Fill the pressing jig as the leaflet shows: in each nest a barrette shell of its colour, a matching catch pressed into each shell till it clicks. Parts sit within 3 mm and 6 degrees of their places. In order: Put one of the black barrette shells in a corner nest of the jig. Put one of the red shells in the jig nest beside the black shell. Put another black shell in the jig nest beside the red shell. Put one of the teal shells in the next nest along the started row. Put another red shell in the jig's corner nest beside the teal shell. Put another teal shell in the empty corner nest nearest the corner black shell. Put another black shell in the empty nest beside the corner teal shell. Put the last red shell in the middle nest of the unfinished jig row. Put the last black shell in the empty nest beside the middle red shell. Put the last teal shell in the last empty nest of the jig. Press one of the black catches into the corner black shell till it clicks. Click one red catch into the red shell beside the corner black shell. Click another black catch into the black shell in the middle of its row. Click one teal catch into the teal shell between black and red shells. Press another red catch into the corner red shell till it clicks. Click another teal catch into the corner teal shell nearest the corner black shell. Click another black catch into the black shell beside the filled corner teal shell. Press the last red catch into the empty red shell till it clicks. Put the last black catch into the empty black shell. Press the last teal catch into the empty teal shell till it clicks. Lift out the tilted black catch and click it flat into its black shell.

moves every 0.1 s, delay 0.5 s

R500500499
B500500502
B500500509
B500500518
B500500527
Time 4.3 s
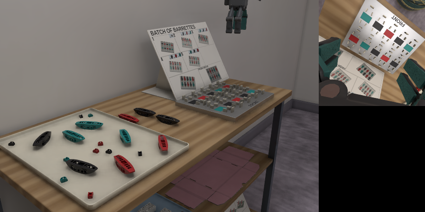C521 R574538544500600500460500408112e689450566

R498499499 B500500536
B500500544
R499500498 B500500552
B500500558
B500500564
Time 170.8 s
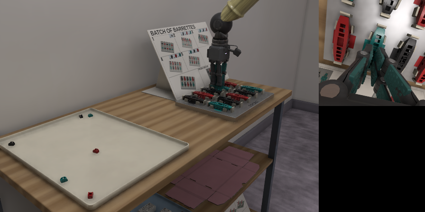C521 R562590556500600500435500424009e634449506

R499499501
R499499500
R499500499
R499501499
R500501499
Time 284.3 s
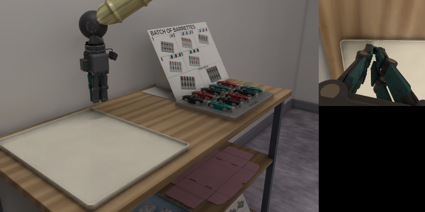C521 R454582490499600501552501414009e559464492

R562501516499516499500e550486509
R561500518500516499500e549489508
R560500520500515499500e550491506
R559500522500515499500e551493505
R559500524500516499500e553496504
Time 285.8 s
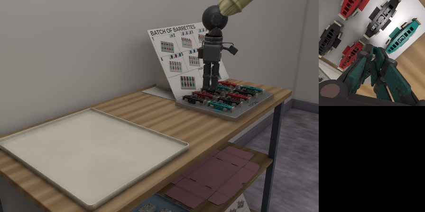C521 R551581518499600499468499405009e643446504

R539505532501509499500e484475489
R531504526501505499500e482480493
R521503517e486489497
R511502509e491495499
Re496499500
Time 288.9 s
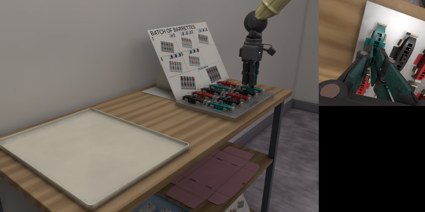C521 R593589550500600500435500424009e658442498

hold
R500502499500500500510
R500502499500500500506
hold
hold
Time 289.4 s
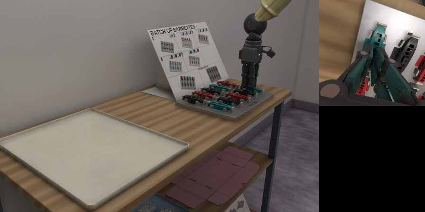C521 R593590550500600500435500424009e657443499

hold
R500501500
R500500500e502502501
R500496500e503500499
R500493499e503497497
R500494499e502497498
R499496499e500500500
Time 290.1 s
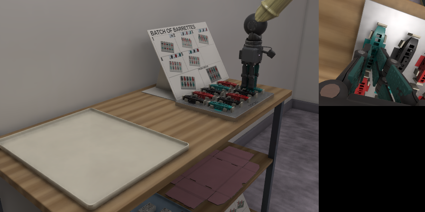C521 R593590550500600500435500424014e656443499

hold
hold
R500499500500500500485
R500499499
hold
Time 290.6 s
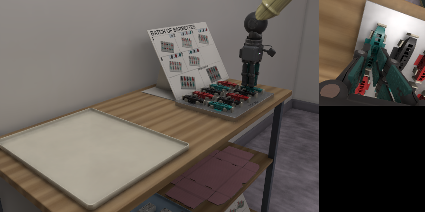C521 R593589550500600500435500424015e658442498

hold
hold
R500502500
R500505500
R499510499
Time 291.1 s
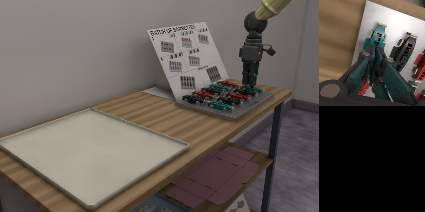C521 R593588550500600500435500424000e658442498

R499514499
R500514499
hold
hold
R501506500
R500499500e506500498
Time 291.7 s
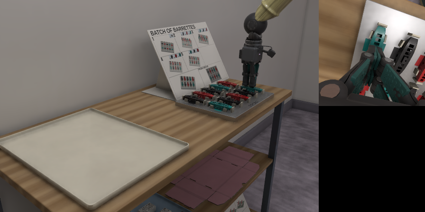C521 R593590550500600500435500424000e657443499

R500492500e507497496
R500487499e505494495
R501488498e503494496
Re501498499
hold
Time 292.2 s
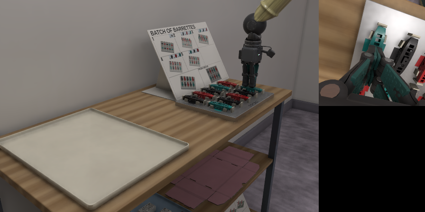C521 R593590550500600500435500424000e656443499

hold
hold
hold
R498483498500500500540e491484491
R496466496500500500540e481467480
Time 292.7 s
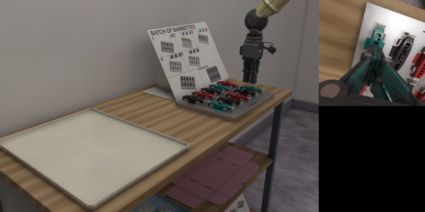C521 R593586550500600500435500424000e658441497

R494455494501500499540e479461475
R492456491501500499540e480463474
R491461489500500500540e487472478
R491467489499500500540e490478481
R493474492499500500540e488482483
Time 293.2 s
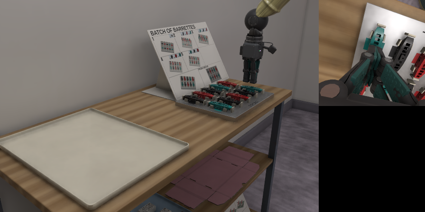C521 R594585550499600499435499424000e657439496

R495481496500500500525
R497491498
hold
hold
hold
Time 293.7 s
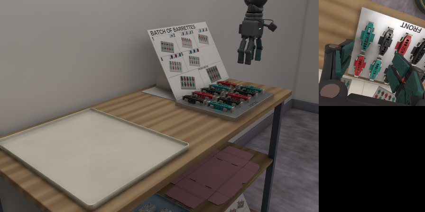C521 R589563545500600500435500424087e648420482

hold
hold
R498504496500490500460
R497510493500478500460
R496517490500466500460e503509510
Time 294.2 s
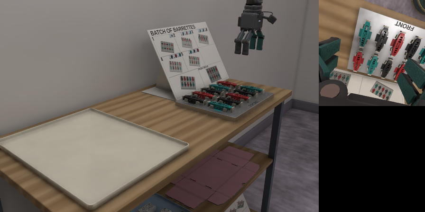C521 R588558544500600500435500424112e646416478

R495522488500458500460
R493525487500454499460
R494526487500453500464
R495527487500452500500e520528520
R494527487501453500500e519529519
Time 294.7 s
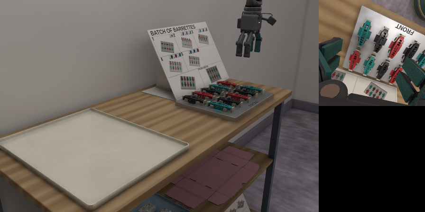C521 R587560543500600500448500415098e648418480

R494523488501458500500
R495519489500466500500
R497513493500478500500
R499509496500487501500
R499504498
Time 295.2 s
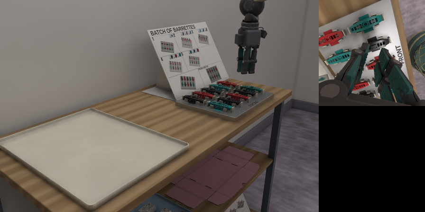C521 R584573536500600499530499405022e654429489

R500501499500499500500
hold
hold
R499507500
R499514500e495508507
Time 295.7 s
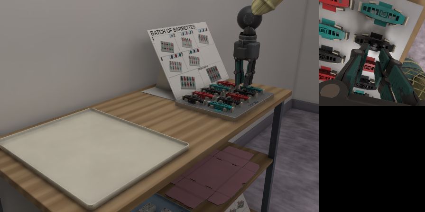C521 R582583532500600500576500435022e659439495

R499515500e496509507
R500511500e497506505
R500506499e497503503
R499503499e498502502
hold
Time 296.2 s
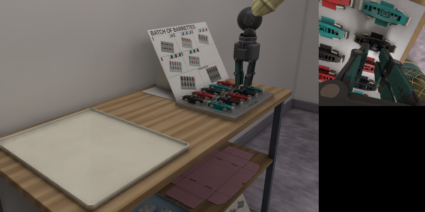C521 R582585532500600500576500435022e658440496

R500500500
hold
hold
R500500499500500500490
R500500499500500500490
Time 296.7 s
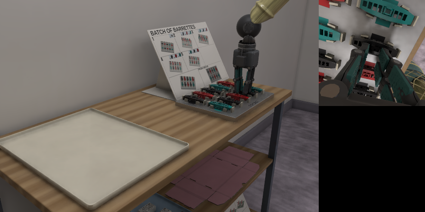C521 R582590532500600500576500435022e656443499

R500500500500500500490
R500500500500500500493
R500500500500500500493
R499500499500500500493
hold
hold
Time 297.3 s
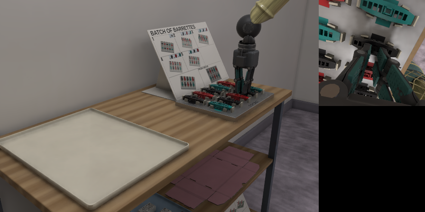C521 R582590532500600500576500435014e656443499

R500499500
R500498500
R500496500
R500493499
R500490499
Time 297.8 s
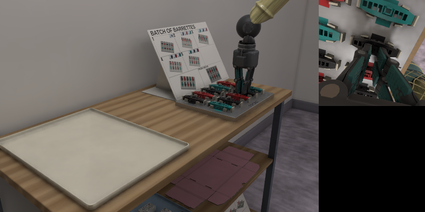C521 R582590532500600500576500435014e656443499

R500488499
R499487500
R499492500
R500497499
hold
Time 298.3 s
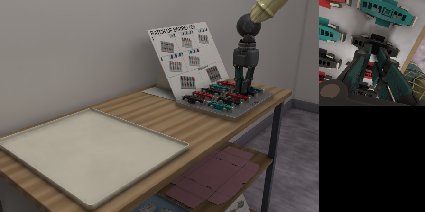C521 R582589532500600500576500435014e657442498

hold
R494493494
R488486486e498492495
R479481476497500502500
R473481467494500505500
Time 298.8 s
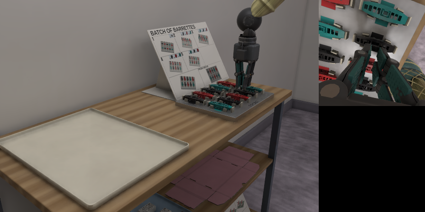C521 R582584532500600500576500435014e658440496

R467488461491500508500e512511504
R463494457488500510500e516523511
R460497454486500512500e516531516
R458498452485500513500e514536518
R459498452485500513500e511539519
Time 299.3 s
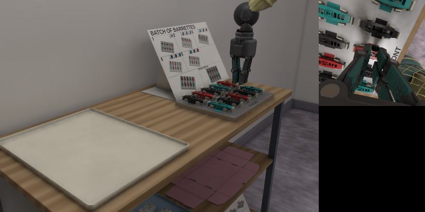C521 R577579526499600498576500435014e658437495

R459498452485500513500e507541520
R459498452485500513500e502541520
R458499452485500513500
R461501454485501513500e490536518
R463503456485501513500e482525515
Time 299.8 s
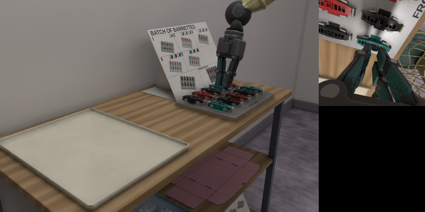C521 R555575501479595475576500435014e663447500

R467508461485500513500e477523514
R470513466487500512500e478528515
R476519474489501510500e480532514
R482523479490501509500e484536513
R487525485492501508500e493541512
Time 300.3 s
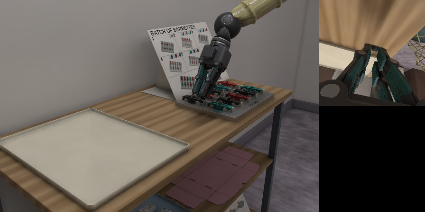C521 R533575475460578452576499435014e660465510

R493525491494500506500
R497522496496500504500
R499518499
R500513500500501500500
R500508500
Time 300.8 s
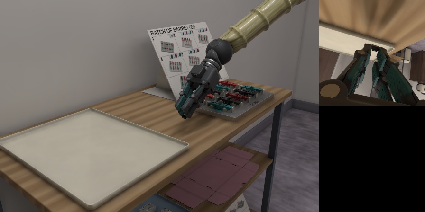C521 R520584460448558438576500435014e646479517

R500504500
R500502500
hold
hold
R500499499500500500511
